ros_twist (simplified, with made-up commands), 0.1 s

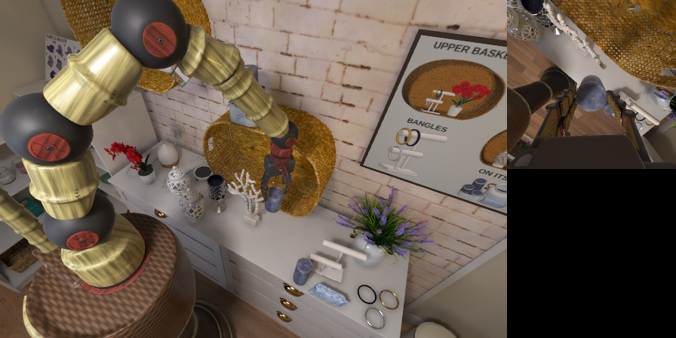R 498 -273 424, 4 5 -100, 67 -74 -1, 63. Base. Camera -52 -469 1113, 63 33 -70, 46 -89 0

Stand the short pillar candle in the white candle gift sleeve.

twist: {linear: {x: 0.062, y: 0.077, z: 0.218}, angular: {x: 0.06, y: -0.03, z: 0.03}}
gripper: {position: 0.057}
cmd_vel: {linear: {x: 0.000, y: 0.000}, angular: {z: 0.00}}
